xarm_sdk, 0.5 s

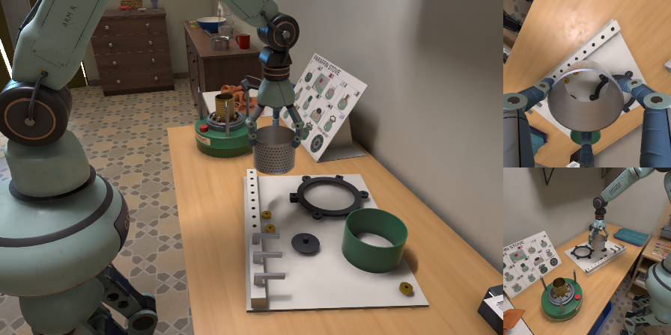R 488 29 238, 0 0 -100, 99 16 0, 103, tips 0 -61 147, 51 28 147, -51 28 147. Base. Camera 228 -729 644, 21 82 -53, 97 -26 -1
arm.set_servo_cartesian([487.8, 29.1, 238.2, 179.8, 0.2, 99.5])
arm.set_gripper_position(614)
arm.move_thumb(0.0, -61.5, 147.0)
arm.move_index(50.9, 28.0, 146.9)
arm.move_middle(-51.2, 28.1, 146.9)
base.move(0.0, 0.0, 0.0)

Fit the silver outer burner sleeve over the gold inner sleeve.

arm.set_servo_cartesian([473.7, 149.0, 268.6, 180.0, 0.0, 111.7])
arm.set_gripper_position(524)
arm.move_thumb(0.0, -50.2, 147.2)
arm.move_index(32.8, 19.2, 145.9)
arm.move_middle(-33.2, 19.2, 146.0)
base.move(-0.1, 0.1, 0.0)
